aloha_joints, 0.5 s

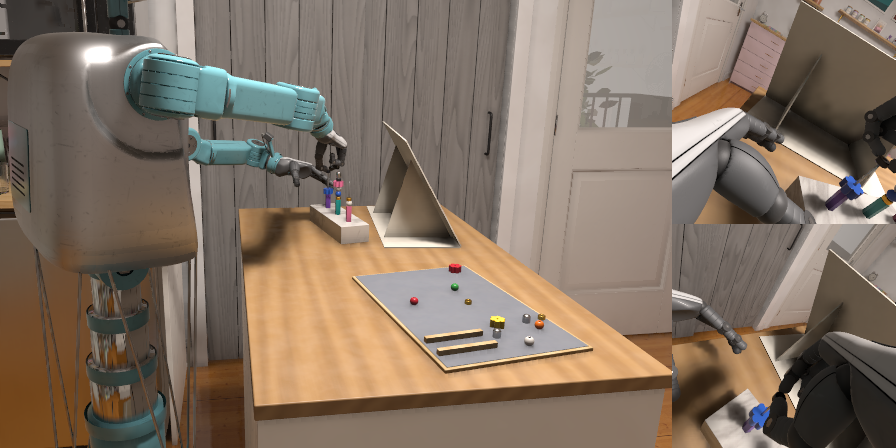R joints 84 -9 -86 47 52 -59 63, 619 100 145, -1 17 -99, 100 6 0, 2, tips 18 33 107, 19 57 109, 6 44 67. L joints 52 14 3 35 77 -68 -6, 635 193 95, -8 -92 -37, -99 4 12, 96, tips 15 12 123, 21 -106 124, 4 -106 125. Torso joints 382. Base. Camera -360 -1256 463, 57 77 -27, 81 -59 2
[0.904, 0.250, 0.047, 0.604, 1.342, -1.182, -0.107, 1.00, 0.015, 0.012, 0.123, 0.021, -0.106, 0.124, 0.004, -0.106, 0.125, 1.469, -0.150, -1.493, 0.818, 0.902, -1.033, 1.101, 0.02, 0.018, 0.033, 0.107, 0.019, 0.057, 0.109, 0.006, 0.044, 0.067, 0.382, 0.000, 0.000, 0.000]

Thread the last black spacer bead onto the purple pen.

[0.903, 0.250, 0.047, 0.606, 1.342, -1.182, -0.106, 1.00, 0.015, 0.012, 0.123, 0.021, -0.106, 0.124, 0.004, -0.106, 0.125, 1.414, -0.169, -1.507, 0.768, 0.867, -0.977, 1.100, 0.00, 0.018, 0.034, 0.106, 0.019, 0.053, 0.107, 0.006, 0.044, 0.067, 0.382, 0.000, 0.000, 0.000]
